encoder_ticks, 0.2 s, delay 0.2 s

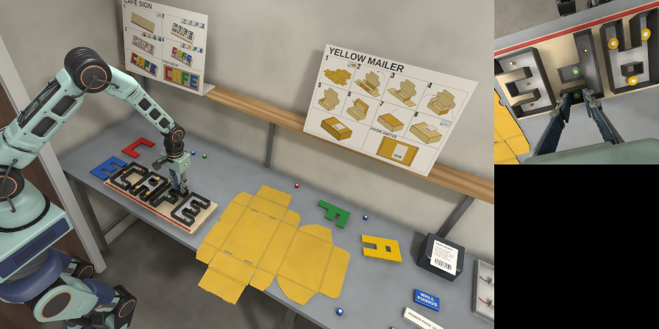R joints 24 46 4 103 -6 32 -16, 491 -173 830, -1 0 -100, 0 100 0, 27. Torso joints 394. Base. Camera -151 -836 1760, 66 36 -66, 52 -85 5
2318,2577,2096,3215,1978,2406,1867,27,394,0,0,2048

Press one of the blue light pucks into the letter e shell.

2311,2545,2099,3209,1983,2442,1872,33,394,0,0,2048
